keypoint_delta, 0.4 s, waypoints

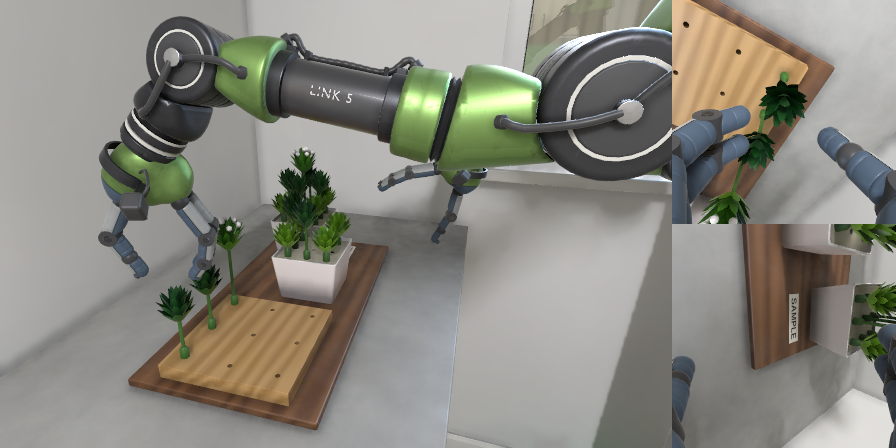R 145 271 750, -69 72 11, -71 -70 11, 126, tips 0 -75 146, 12 74 147, -12 74 147. L -202 227 442, -2 99 13, -99 0 -12, 48, tips 0 33 146, 12 -32 147, -12 -33 147. Base. Camera 1216, 0 37 93, 100 0 0

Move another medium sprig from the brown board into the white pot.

R500500500499500500499501500i500500500m500500500 L500544500495500499504500500t500501500i500499500m500499500 B500500500
